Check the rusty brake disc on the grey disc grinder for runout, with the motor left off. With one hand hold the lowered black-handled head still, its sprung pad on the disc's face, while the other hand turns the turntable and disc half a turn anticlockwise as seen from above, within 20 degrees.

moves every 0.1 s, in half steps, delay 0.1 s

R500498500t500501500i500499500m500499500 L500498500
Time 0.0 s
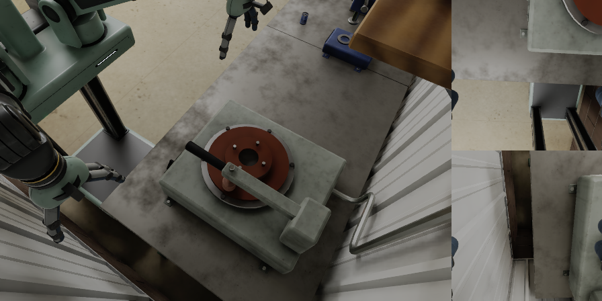C560 R435628291500600500556500583126t500425646i512574647m488574647e418577307 L510628411500600500444500417126t500575645i512426647m488426647e489577419

R508500512t500512500i500488500m500488500 L506502487498496497500
R523502531501500497500 L515510468496492491500
R544506555499500496500t500510499i500490499m500490499 L530522440494484480500
R563510578499500491500t500507499i500490499m500490499 L545534415491478472500
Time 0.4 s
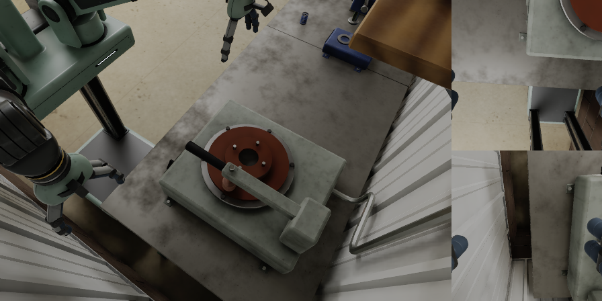C560 R437628294501600500556500583109t500436646i512562647m488562647e419577308 L511629408503600499446501416126t500575645i512426647m488426647e489578418

R576514594501502490500t500506500i500489500m500489500 L553544398488472467500
R583516601499502488500t500506500i500488500m500488500 L557550390487470466500
R584518602501502490500t500506500i500488500m500488500 L556554389486468464500
R584518602499500488500t500507500i500488500m500488500 L556558389487468463500
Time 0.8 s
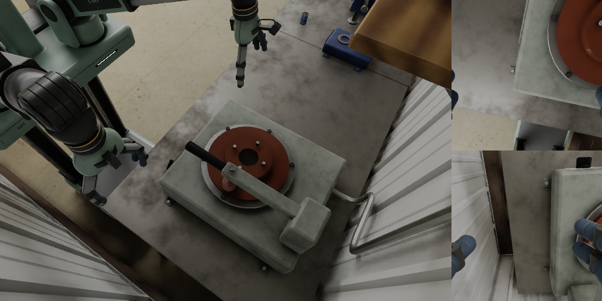C560 R451631310506600499556497583086t500444646i512548647m488548647e428580324 L522637390523597495462504407126t500575645i512426647m488426647e487586404

R583520604499500488500t500508500i500495500m500495500 L556562389486468461500
R584522605499500488500t500509500i500495500m500495500 L555566392486468461500
R578522600501500490500t500509500 L551566399486470464500
R571520590501500490500t500501500i500499500m500499500 L546562410488474467500
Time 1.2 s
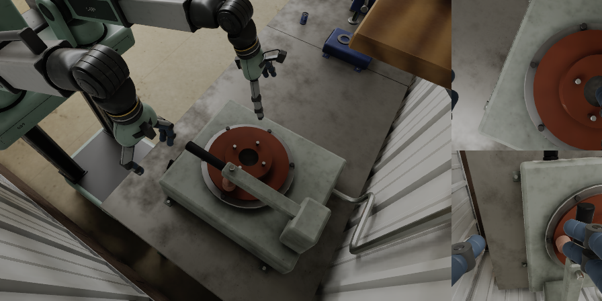C560 R464635327512599499556494583069t500454646i512541647m488541647e436583338 L531648373543590494480503402126t500575645i512426647m488426647e485599390

R557518572t500506499i500492499m500492499 L537552425490478473500
R545514557500502493500t500504500i500499500m500499500 L527540444493482478500
R529510536 L518526462495488484500
R515504519t500502500 L508514480
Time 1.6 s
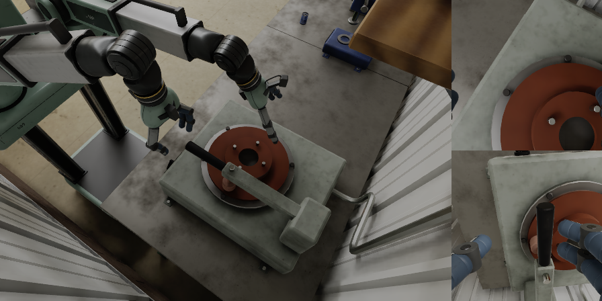C560 R472637336515599499556492582062t500459645i512537646m488537646e441585345 L536655363554584496491501400126t500575645i512426647m488426647e484607381

R506500508i500501500m500501500
hold
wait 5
R497496499 L498496501
hold
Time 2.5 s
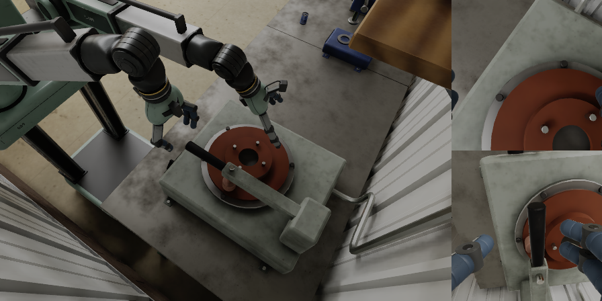C560 R474638338516599499557492582062t500460645i512539646m488539646e442586347 L537656361556583496492500400126t500575645i512426647m488426647e483609379

hold
hold
R500500500t500501500i500499500m500499500 L502500499
R509508499t500505500i500495500m500495500 L508506497
R521518498 L517514493
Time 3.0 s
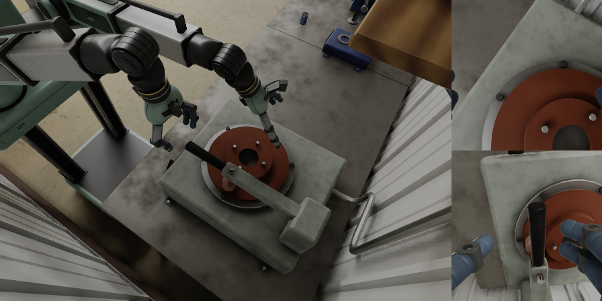C560 R473638338516599499557492582061t500460645i512539647m488539647e441586347 L537656361556583496492500400126t500575645i512426647m488426647e483609379

R532534498500498500500t500505500i500495500m500495500 L528524488501500497500
R542546499t500505500i500495500m500495500 L538534485
R542558499t500505500i500495500m500495500 L543540481499500496500
R539562498t500505500i500495500m500495500 L543544481
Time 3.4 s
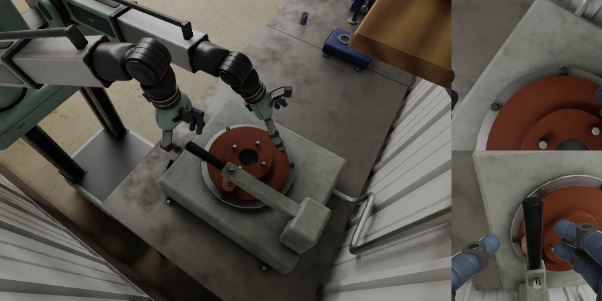C560 R480644338516599499556492583047t500467645i512532647m488532647e447592346 L543661359557582496492500400126t500575645i512426647m488426647e488614377

R529560497t500505500i500495500m500495500 L541548482499498496500
R521554498t500505500i500495500m500495500 L537550483
R512544499t500505500i500495500m500495500 L533552485499500496500
R506534501t500505500i500495500m500495500 L529554486499500496500
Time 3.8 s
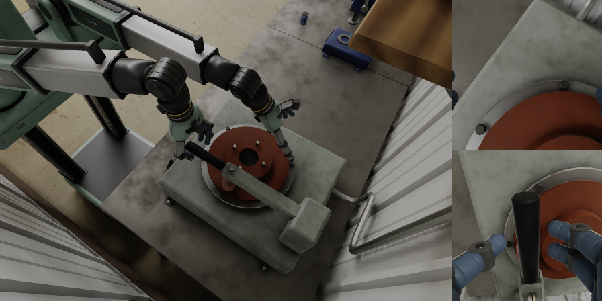C560 R484653337516599499556492583037t500473645i512527647m488527647e451598346 L549668356559581496493500400126t500575645i512426647m488426647e492619374

R501522502t500505500i500495500m500495500 L524552489
Rt500505500i500495500m500495500 L518546491
Rt500505500i500495500m500495500 L513536494499500498500
Rt500504500i500495500m500495500 L507528496
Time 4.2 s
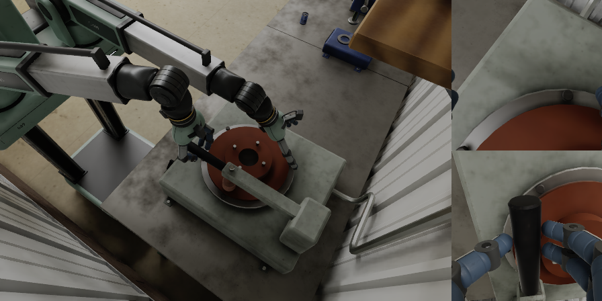C560 R484657337516599499556492583025t500479645i512521647m488521647e451602346 L553677355560580496493500400126t500575645i512426647m488426647e496627372

Rt500502500i500499500m500495500 L503516498
Ri500499500m500499500
Rt500512496i500490497m500491497
Rt500524489i500481493m500483493
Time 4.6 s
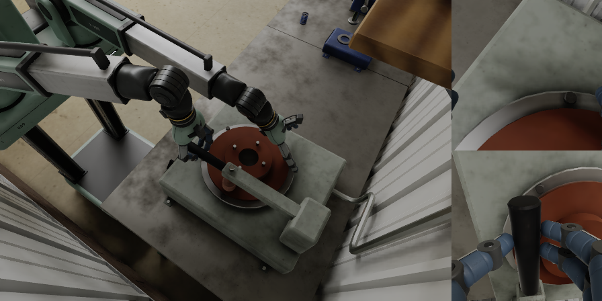C560 R484657337516599499556492583022t500480646i512520647m488519647e451602346 L553680354560580496493500400126t500575645i512426647m488426647e496631372

Rt500530483i500475489m500476489
Rt500529484
R498502501t500529484i500475489m500476489 L500504500
R498508501t500529485 L499516503
R498516501 L499524503
R500524500 L501528504
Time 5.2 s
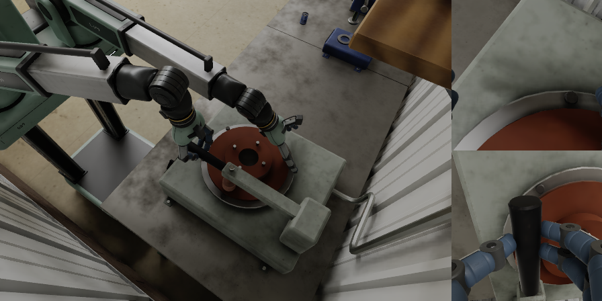C560 R484657337517599499556491583018t500483644i512519646m488518646e451602346 L553682354560580496493500400126t500575645i512426647m488426647e497633372

R500530500 L501526504
R500532500 L501524504
R500528500 L501520504
hold
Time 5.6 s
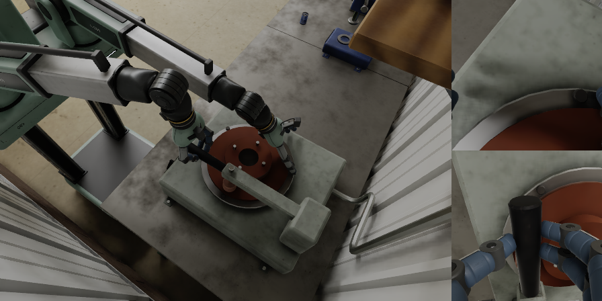C560 R484659337517599499556491583018t500483644i512519646m488518646e451604346 L553685355561579495493499400126t500577645i512426647m488426647e497636373

L501514502503500501500
L500512500t500497501
hold
Lt500495502
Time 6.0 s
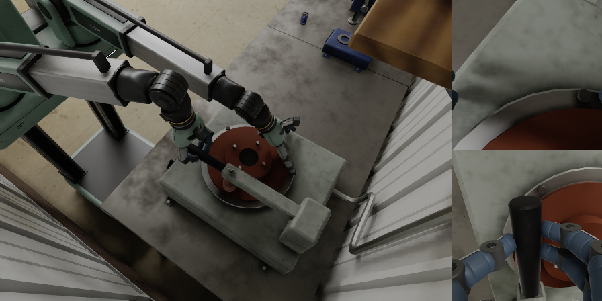C560 R484660337517598499556491583018t500483644i512519646m488518646e451605346 L553685355561579494494497400126t500578644i512426647m488426647e496636374

R500518500 L500510500
L501512509507502503500t500494503
L503512519508504504500
L504512536507504507500t500493503
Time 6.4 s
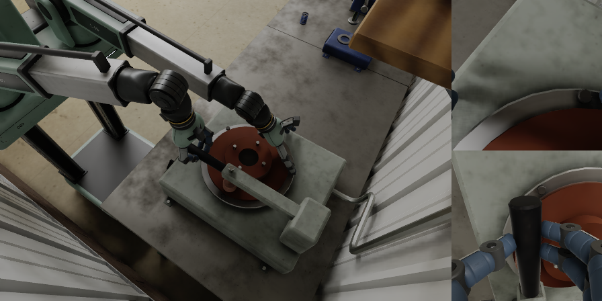C560 R484660337517598499556491583018t500483644i512519646m488518646e451605346 L554685356561579494494497400126t500579644i512426647m488426647e496636374

L506510549507506510500t500490504
L504510567507506514500t500488505
L497508583508508519500t500487505
L488508601510510522500t500484506
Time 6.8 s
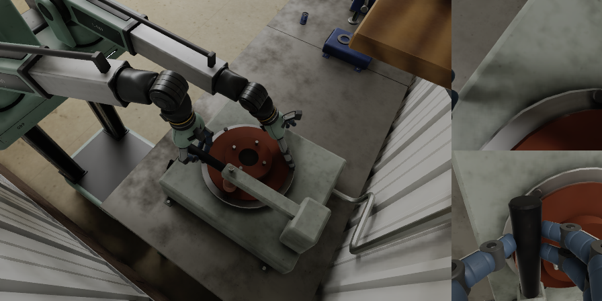C560 R484660337517599499556491583018t500483644i512519646m488518646e451605346 L554686362556582493492497400126t500582642i512426647m488426647e499635379

L475506610509512525500t500483507
L460506610509514525500t500481507
R500516500 L447506605511516524500t500481507
L434506596510516519500t500481507
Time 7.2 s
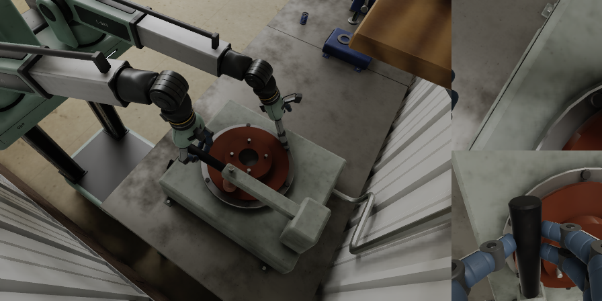C560 R484660337517599499556491583018t500483644i512519646m488518646e451605346 L550685380544589492488497401126t500578644i512426647m488426647e501631397

L423508587511516517500t500482506
L410510574509516513500t500483506
L402510562510516508500
L395510548509516506500
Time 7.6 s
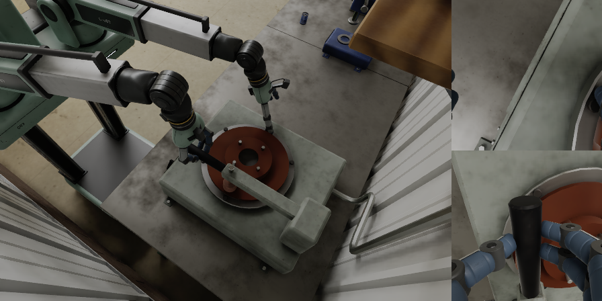C560 R484660337517599499556491583018t500483644i512519646m488518646e451605346 L538685392538592490483496402126t500574646i512426647m488426647e492629408

L391510534509516503500
L388512516509516503500t500487504
L386512501510516501500
L387512486510516501500t500488503
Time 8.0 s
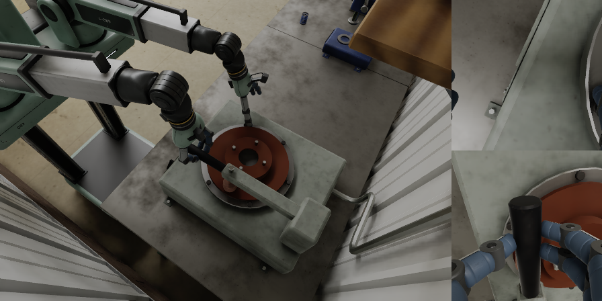C560 R484660337517599499556491583018t500483644i512519646m488518646e451605346 L521684395537592488478496403126t500571647i512426647m488426647e476629413

L389512470510516501500t500490503
L395514454510516501500t500492502
L403514440510516501500t500495502
L412516424510516501500t500497501
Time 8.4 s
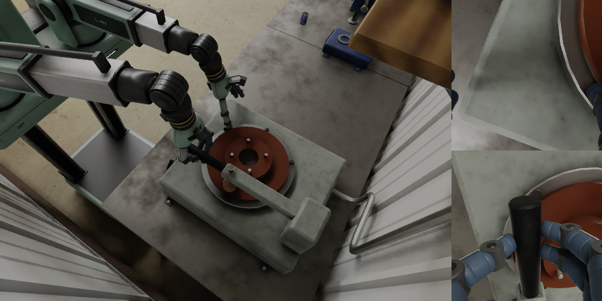C560 R484660337517599499556492583018t500483644i512519646m488518646e451605346 L507684391537592486474496403124t500567648i512426647m488426647e465628412

L419516414511518502500t500501500
L434518412t500504499
L449518416512516499500t500507498
L463518426512514499500t500510497
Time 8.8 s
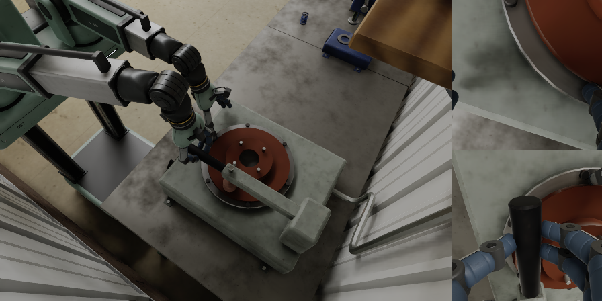C560 R484660337517599498556492583018t500483644i512519646m488518646e451605346 L496684377536592484470496405121t500564649i512426647m488426647e454628401

L474518438t500511496
L482516459510510501500t500510496
L489514476t500509497
Lt500506498
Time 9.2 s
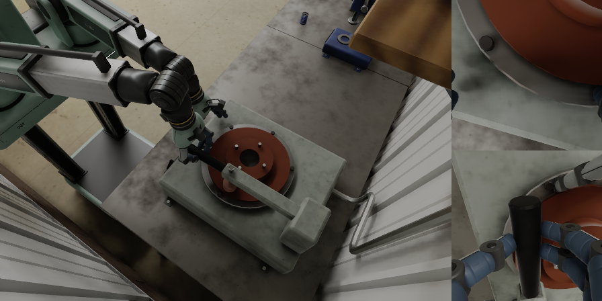C560 R484660337517599499556491583018t500483644i512519646m488518646e451605346 L493685370535592484467497406126t500576645i512426647m488426647e453629395

hold
L497508495
Lt500499500
Lt500497501
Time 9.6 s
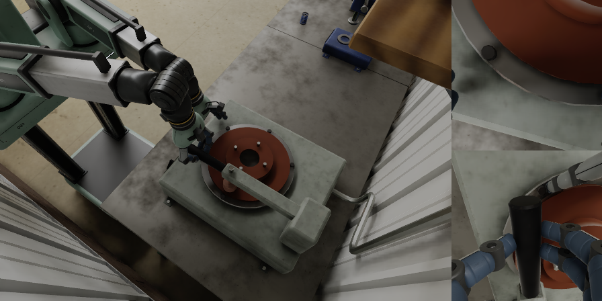C560 R484660337517599499556491583018t500483644i512519646m488518646e451605346 L493685369535592485466498406126t500580644i512426647m488426647e453629395

R500512500t500515494i500487496m500487496 L496496498t500496501
R500506500t500501500i500499500m500499500 L497476499t500495502
R499490498t500498500i500502500m500502500 L498446504t500494502
R497470499t500496500i500504500m500504500 L499414510t500496502
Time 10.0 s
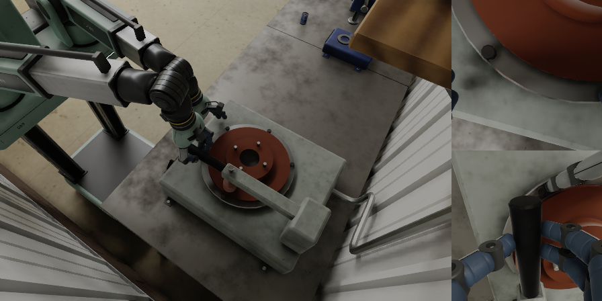C560 R484660337517599499556492583022t500481645i512520647m488519646e451605346 L492682369535593486465499406126t500576645i512426647m488426647e452627394

R493442500t500489500i500510500m500510500 L499396520t500499501
R484416501t500477500i500521499m500521500 L499390534
R471402503t500481501i500518500 L499392549
R456400503i500511500 L502398561
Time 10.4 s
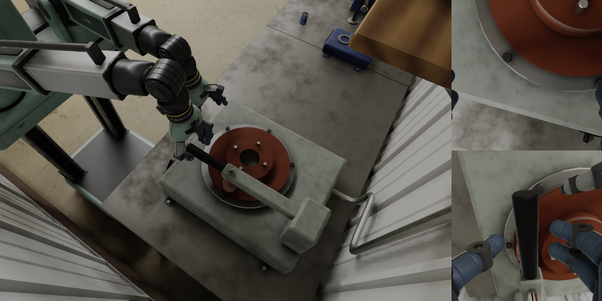C560 R483651337516599499556492583050t500466645i512534647m488533647e450599346 L492668373535593486464500407126t500575646i512426647m488426647e452617396

R447408504i500504500m500505500 L505410569
R443424501t500498500 L507424569
R448440501 L508440562
R455458501 L506456549
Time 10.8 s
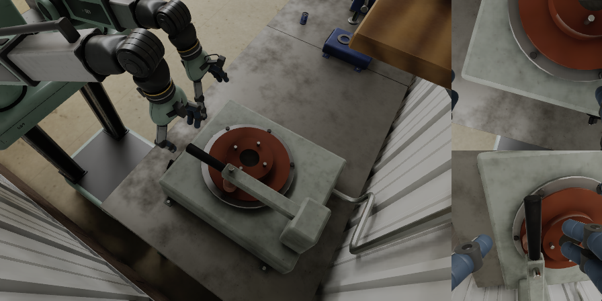C560 R475637338517599499556492583065t500458646i512541647m488541646e444586347 L493653383535593486464500407126t500575646i512426647m488426647e452605405

R468472502 L504472536
hold
hold
R497498499
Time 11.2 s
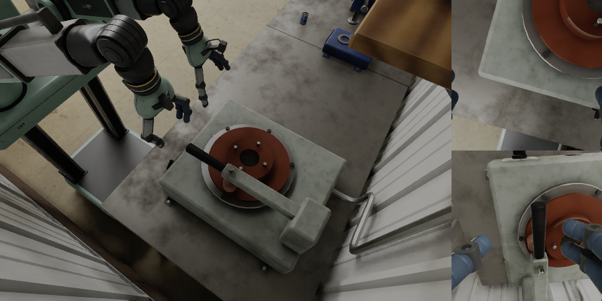C560 R469632338516599499556492583066t500458646i512541647m488541646e438582347 L494649389535593486464500407126t500575646i512426647m488426647e453600410

L500498500
hold
hold
hold
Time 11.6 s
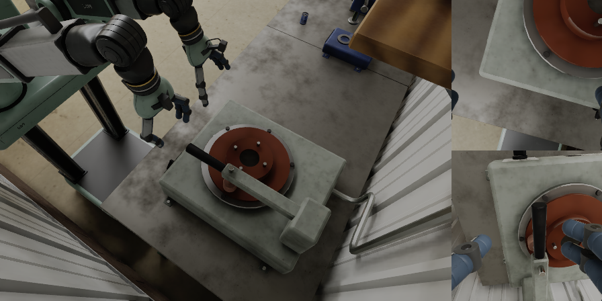C560 R469632338516599499556492583066t500458646i512541647m488541646e438582347 L494649389535593487464500407126t500575646i512426647m488426647e453600410

hold
hold
hold
hold
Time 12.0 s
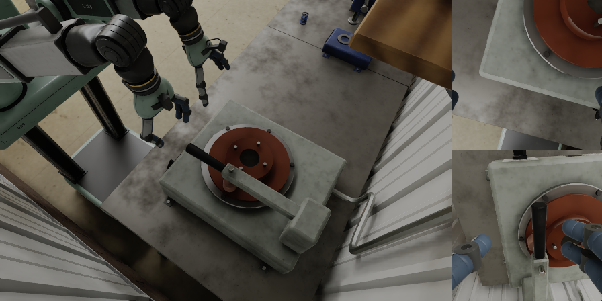C560 R469632338516599499556492583066t500458646i512541647m488541646e438582347 L494649389535593487464500407126t500575646i512426647m488426647e453600410

done
